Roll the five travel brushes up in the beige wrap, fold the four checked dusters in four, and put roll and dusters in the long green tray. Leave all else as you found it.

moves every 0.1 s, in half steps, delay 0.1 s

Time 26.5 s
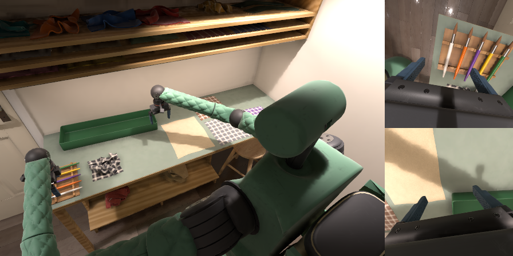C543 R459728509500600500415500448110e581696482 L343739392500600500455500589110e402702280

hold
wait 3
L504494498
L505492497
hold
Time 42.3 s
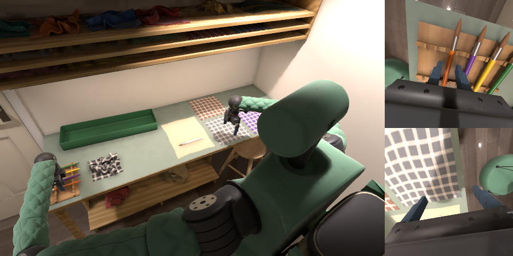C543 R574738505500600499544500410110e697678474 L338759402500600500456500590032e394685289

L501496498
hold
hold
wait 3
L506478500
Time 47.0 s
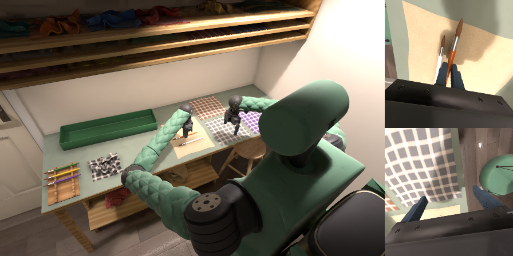C543 R575739505500600499544500410110e697678474 L502752498500600499456501590011e443712387

L520524507
L507520501
L501518498
L501516498
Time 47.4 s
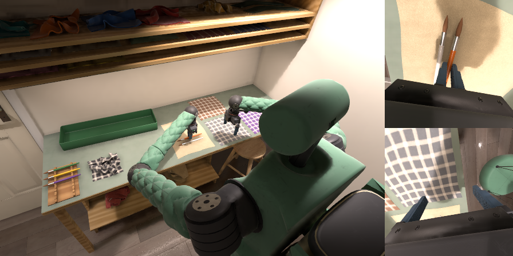C543 R575739505500600499544500410110e697678474 L508759501500600500456500590011e448714390

L501512498
hold
hold
hold
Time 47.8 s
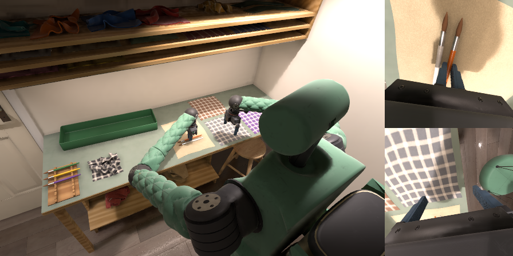C543 R575739505500600499544500410110e697678474 L509762502500600500456500590011e449715390

hold
L500498497
L498498496
L497498495
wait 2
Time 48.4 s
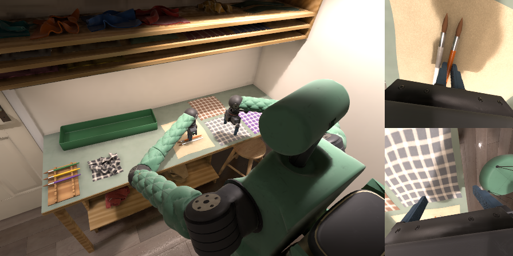C543 R575739505500600499544500410110e697678474 L508762501500600500456500590011e449715389

hold
L501496498500500500506
hold
hold
hold
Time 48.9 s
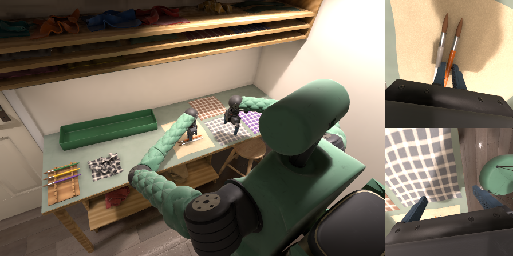C543 R575739505500600499544500410110e697678474 L508762501500600500456500590017e449715390

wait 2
L498480496
L495464496
L495454496
L492456493500500500505
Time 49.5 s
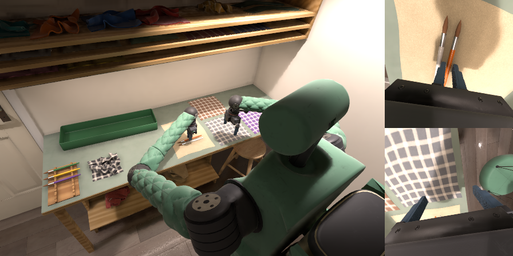C543 R575739505500600499544500410110e697678474 L508758501500600500456500590017e448714390

L478458486
L457460476500500500509
L432464466
L414466456500500500503
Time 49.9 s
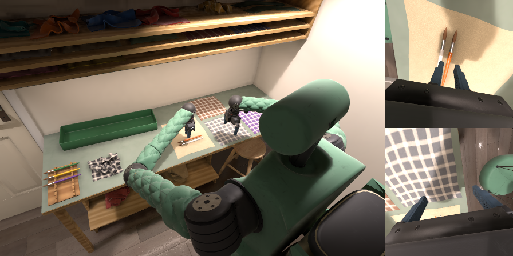C543 R575739505500600499544500410110e697678474 L503750498500600500456500590026e443711388

L404472449
L407476449500500500503
L402482448
L407486452
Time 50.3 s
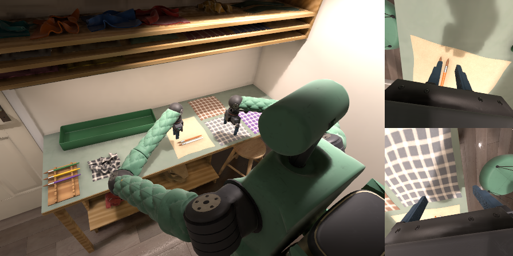C543 R575738505500600499544500410110e697678474 L482744489500600500456500590032e429709375

L407490452
L410492452
L410494452
L411494450e461480448
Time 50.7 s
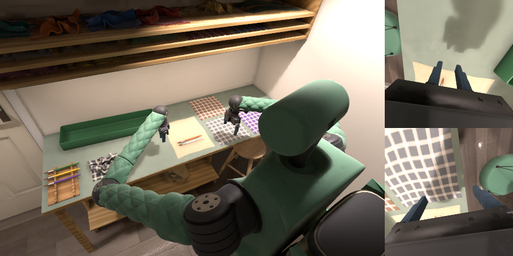C543 R575739505500600499544500410110e697678474 L462742479500600500456500590032e418706361

L411494450
L411494450
L410494449
L411494450
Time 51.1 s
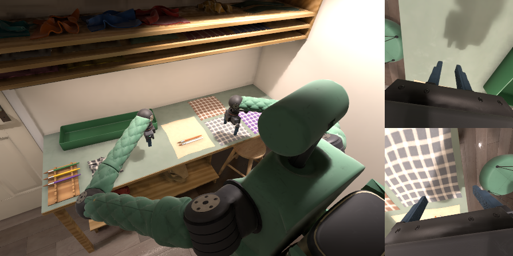C543 R575739505500600499544500410110e697678474 L442741468500600500456500590032e409702347

L411496447
L411496447
L410496449
L408496448
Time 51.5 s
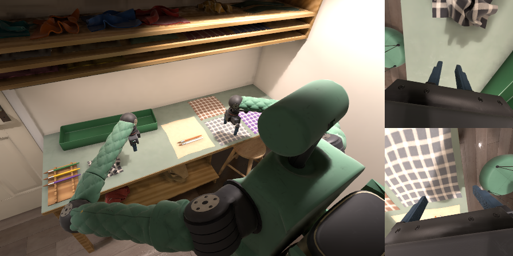C543 R575739505500600499544500410110e697678474 L422741457500600500456500590032e402698333

L412496449
L410496449
L412496449
L408496448
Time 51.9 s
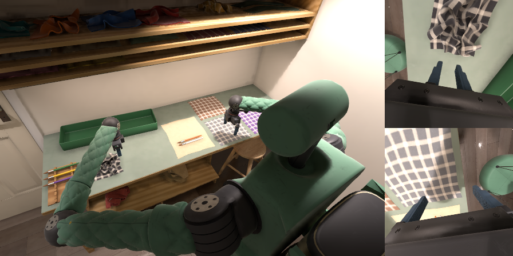C543 R575738505500600499544500410110e697678474 L402740447500600500456500590032e398694320

L411496450
L413496451
L411496450e490478475
L411496450
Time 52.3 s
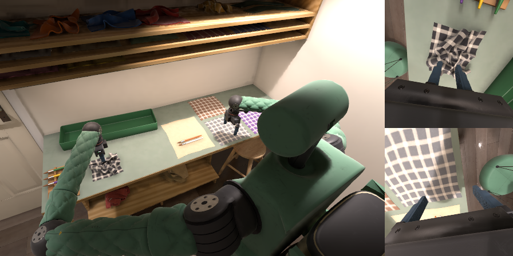C543 R575738505500600499544500410110e697678474 L382740436500600500456500590032e395689310

L411496453
L411500453
L410504452
L402508448
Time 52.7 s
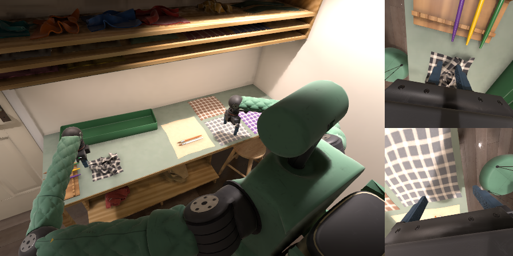C543 R574738505500600499544500410110e697678474 L362740426500600500456500590032e393685303

L404516449
L411524453
L428528462
L447530470
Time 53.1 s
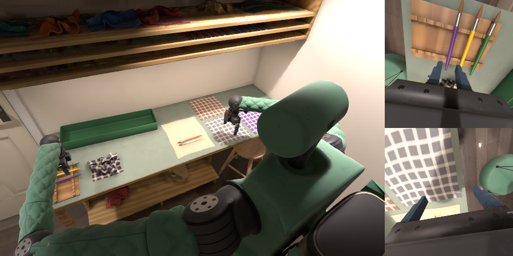C543 R574738505500600499544500410110e697678474 L341745416500600500456500590032e392683299

L472536484
L490540494e505514525
L500540497
L501534498
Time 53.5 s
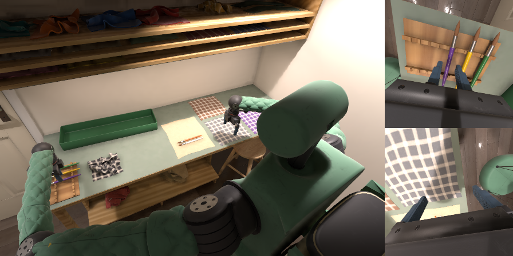C543 R574738505500600499544500410110e697678474 L333753412500600500456500590032e393685300

L503520500
hold
hold
hold
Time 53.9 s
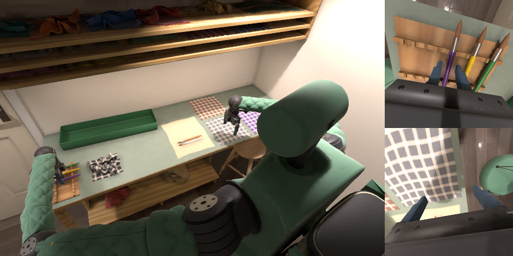C543 R574738505500600499544500410110e697678474 L333759412500600500456500590032e394686301

hold
L503496500
L504496501
hold
hold
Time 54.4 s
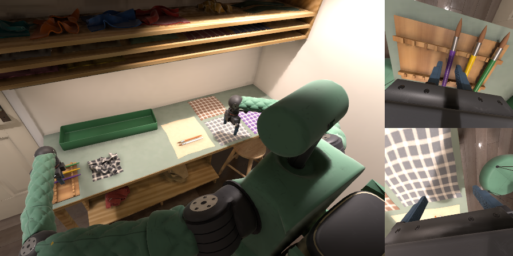C543 R574738505500600499544500410110e697678474 L333759412500600500456500590032e394686301

hold
L501494498500500500476
hold
L503496500
hold
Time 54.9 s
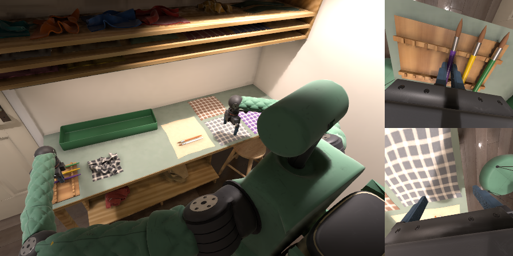C543 R574738505500600499544500410110e697678474 L333758412500600500456500590011e394686301

hold
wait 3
L506478500
L507458501
L509448502
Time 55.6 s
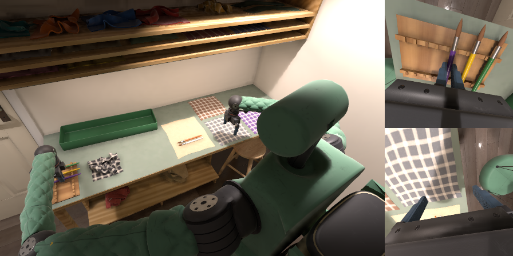C543 R574738505500600499544500410110e697678474 L333756412500600500456500590011e393686301

L516448506
L531452513
L549460523
L571466534
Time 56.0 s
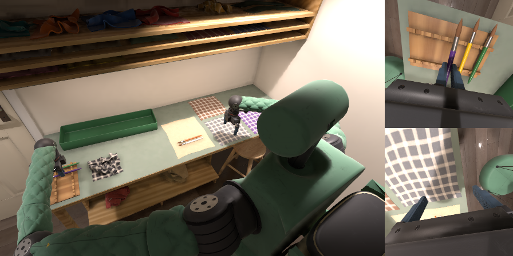C543 R574738505500600499544500410110e697678474 L338746414500600500456500590011e392683299

L587468543
L596476545e501508530
L597482546
L594488547
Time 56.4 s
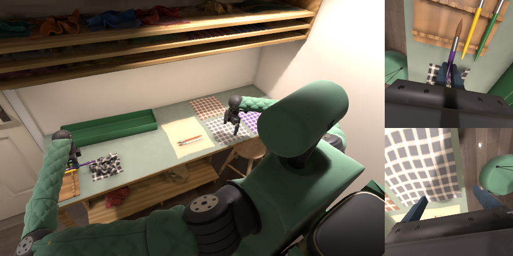C543 R574738505500600499544500410110e697678474 L357741424499600500456500590011e392683301

L591496544
L591500544
L590498543
L590498543
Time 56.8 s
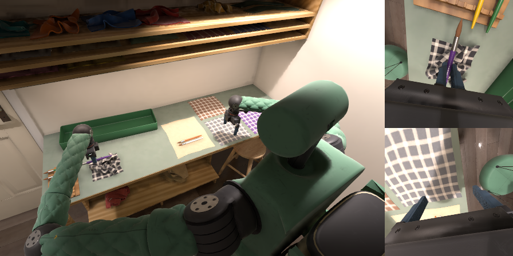C543 R574738505500600499544500410110e697678474 L377740434500600500456500590011e394687307

L591498544
L590498543
L594498544e515520560
L591500544
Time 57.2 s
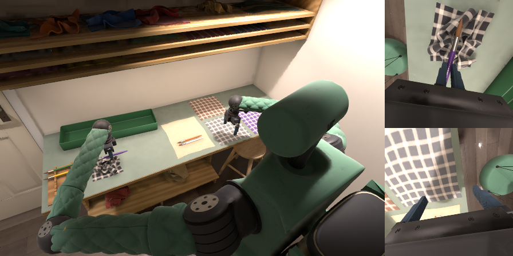C543 R575738505500600499544500410110e697678474 L397740443500600500456500590011e396692316

L591500544
L593502545
L591500544
L590500543
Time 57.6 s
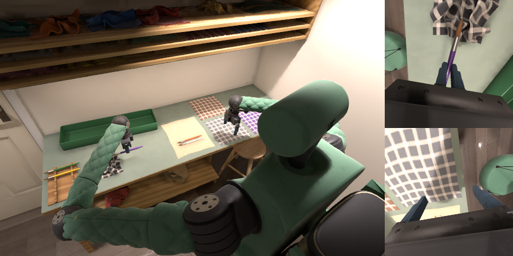C543 R575739505500600499544500410110e697678474 L418741454500600500456500590011e400696327

L590500543
L590502543
L591502544
L590502543
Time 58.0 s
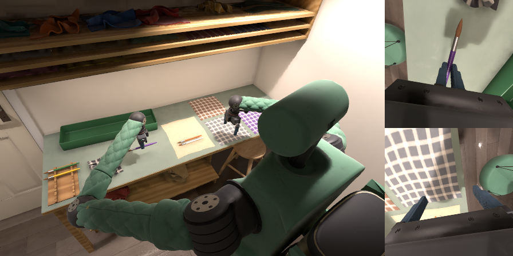C543 R575739505500600499544500410110e697678474 L438742463500600500456500590011e406701340

L588502541
L588504541
L587504543
L585502542
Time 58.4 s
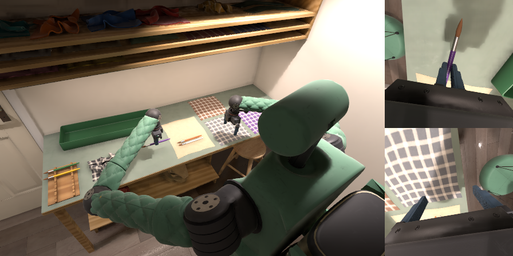C543 R575739505500600499544500410110e697678474 L458743473500600500456500590011e414706354

L585502539e545510567
L585504539e548508567
L581504538
L587508540
